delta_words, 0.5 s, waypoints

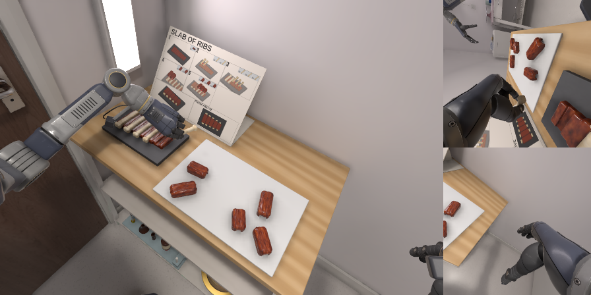R 380 407 91, 0 100 0, 56 0 83, 96, tips 15 -12 123, 21 106 124, 4 106 125, -13 107 122, -28 104 102. L -68 570 546, 50 76 40, -65 3 76, 1, tips 15 -35 124, 16 -56 125, 7 -45 63, -10 -43 56, -22 -42 51. Base. Camera 669, 9 75 66, 99 -12 0

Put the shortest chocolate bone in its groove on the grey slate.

R right 0 L left 76 down 31 away 10 tipnear 2 ccw 15 tipleft 2 close 1t502481493i503519492m500500500r500499500l500500500 B500500500
